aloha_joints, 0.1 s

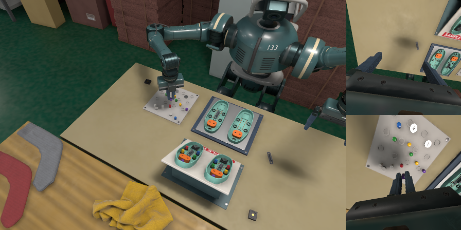R joints 90 57 -80 107 -86 100 6, 438 -266 87, -1 0 -100, -69 72 1, 10. L joints -31 139 39 78 130 -96 19, 471 342 271, -1 -1 -100, 0 -100 1, 110. Torso joints 262. Base. Camera 1094 148 897, -54 -33 -77, -52 86 -1
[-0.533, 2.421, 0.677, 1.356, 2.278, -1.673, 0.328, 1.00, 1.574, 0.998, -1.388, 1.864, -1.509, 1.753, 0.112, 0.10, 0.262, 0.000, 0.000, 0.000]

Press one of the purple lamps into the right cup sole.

[-0.533, 2.420, 0.677, 1.357, 2.278, -1.673, 0.328, 1.00, 1.601, 0.828, -1.424, 1.836, -1.499, 1.731, 0.456, 0.00, 0.262, 0.000, 0.000, 0.000]
